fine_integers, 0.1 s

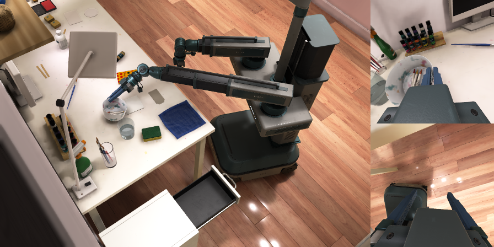R 466 -275 677, 0 0 -100, 0 -100 0, 80. L 899 -54 821, 85 33 -40, 27 -94 -20, 6. Camera 805 1230 2432, -14 -54 -83, -97 22 1
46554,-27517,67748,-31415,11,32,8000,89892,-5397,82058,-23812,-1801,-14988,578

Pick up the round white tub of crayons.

46553,-27503,67753,-31421,9,16,8000,89859,-5364,81614,-23975,-1783,-14758,348
